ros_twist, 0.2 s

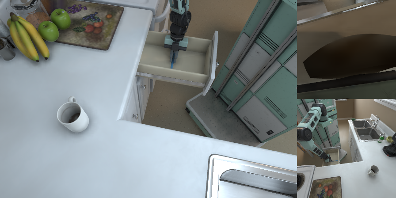R 464 -347 15, 25 25 -93, -71 71 0, 11. Camera 916 135 861, -23 -38 -90, -84 54 -1

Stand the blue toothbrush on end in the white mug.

twist: {linear: {x: 0.000, y: 0.000, z: 0.000}, angular: {x: 0.00, y: 0.00, z: 0.00}}
gripper: {position: 0.000}
